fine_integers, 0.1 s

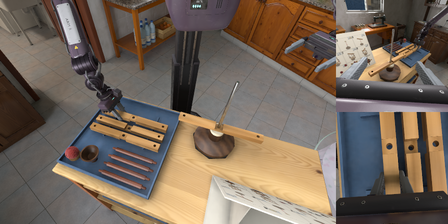R 289 -392 39, 18 36 -92, 89 -46 -1, 30. L 377 291 361, 30 -92 -26, -95 -31 0, 110. Base. Camera 830 -241 690, -63 9 -77, 13 99 1
28885,-39171,3946,-24595,-15020,-5043,2972,37656,29076,36092,16554,-12017,12725,11000,0,0,0

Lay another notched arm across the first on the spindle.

29319,-38786,6388,-24819,-14711,-5080,0,37606,29113,36099,16550,-12012,12729,11000,13,-10,-1
